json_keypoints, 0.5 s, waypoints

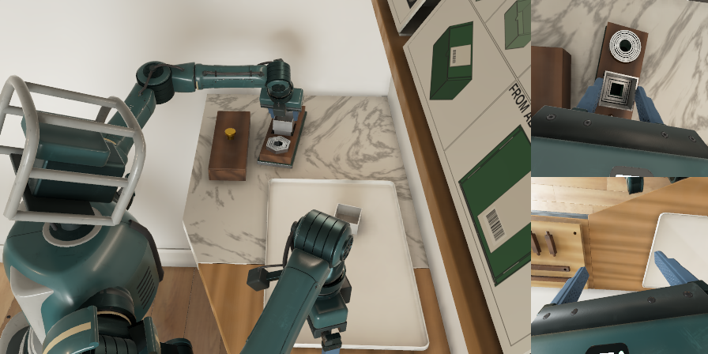R 370 -300 247, 0 0 -100, 0 100 0, 110. L 575 501 83, 23 43 -87, 89 -46 1, 53. Base. Camera 162 -763 986, 21 73 -65, 96 -27 0
{"right": {"points": [370.0, -300.5, 367.0, 370.0, -365.4, 247.0, 370.1, -235.4, 247.1]}, "left": {"points": [547.0, 449.6, 187.1, 607.5, 484.3, 82.8, 542.6, 518.3, 82.2]}, "base": [0.0, 0.0, 0.000]}

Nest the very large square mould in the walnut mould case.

{"right": {"points": [370.1, -300.5, 366.9, 370.1, -365.4, 246.8, 370.1, -235.4, 246.9]}, "left": {"points": [546.7, 450.6, 173.8, 603.3, 487.3, 69.4, 546.0, 517.3, 69.0]}}
